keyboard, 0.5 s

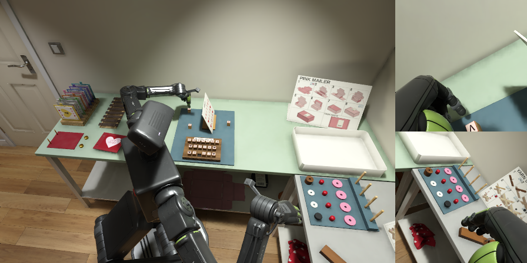R 260 815 354, 0 100 0, 92 0 40, 96, tips 15 -12 123, 21 106 124, 4 106 125, -13 107 122, -28 104 102. L -79 1020 1250, 13 99 -1, -3 0 -100, 15, tips 15 -25 124, 16 -68 126, 7 -43 74, -10 -41 66, -22 -40 59. Base. Camera 1107, -2 72 70, 100 2 0

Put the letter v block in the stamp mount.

L> a3 f12 w3 x1
